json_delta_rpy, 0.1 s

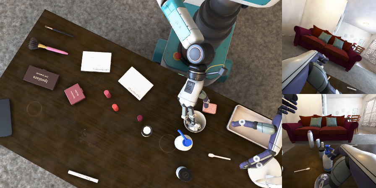R 376 42 146, 38 54 -75, 89 -44 14, 69, tips 15 5 122, 24 90 123, 7 90 123, -9 31 78, -18 32 70. L 462 139 345, 39 -82 -41, -92 -38 -11, 93, tips 15 10 122, 21 -103 119, 4 -105 123, -13 -106 119, -28 -101 98. Camera 550 -119 1043, -19 -7 -98, -31 95 0

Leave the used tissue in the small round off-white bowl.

{"done": true}
